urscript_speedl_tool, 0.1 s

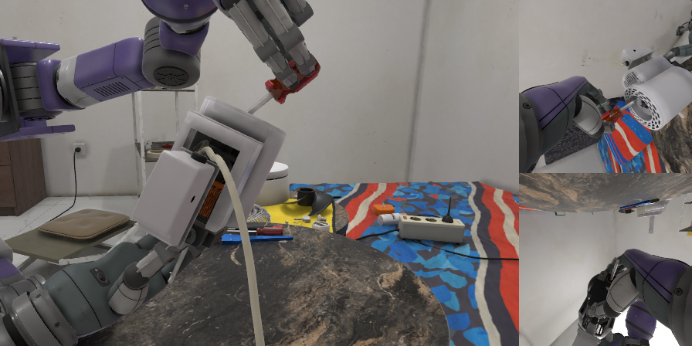R -60 135 342, 72 -69 2, 22 26 94, 75, tips 23 4 124, 21 95 125, 4 94 125, -13 93 121. L 28 -19 357, 60 76 24, -13 -21 97, 19, tips 15 -29 124, 23 -63 125, 6 -63 125, -10 -43 55. Camera 375, 0 23 97, 100 -2 0

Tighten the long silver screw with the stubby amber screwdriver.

speedl(in_tool([0.000, 0.000, 0.000, 0.00, 0.00, 0.00]), a=5) # right
rq_move(94) # right
set_thumb([0.000, 0.000, 0.000]) # right
set_index([0.000, 0.000, 0.000]) # right
set_middle([0.000, 0.000, 0.000]) # right
set_ring([0.000, 0.000, 0.000]) # right
speedl(in_tool([0.015, 0.039, -0.052, -0.39, -0.67, -0.68]), a=5) # left
rq_move(244) # left
set_thumb([0.000, 0.000, 0.000]) # left
set_index([0.000, 0.000, 0.000]) # left
set_middle([0.000, 0.000, 0.000]) # left
set_ring([0.000, 0.000, 0.000]) # left
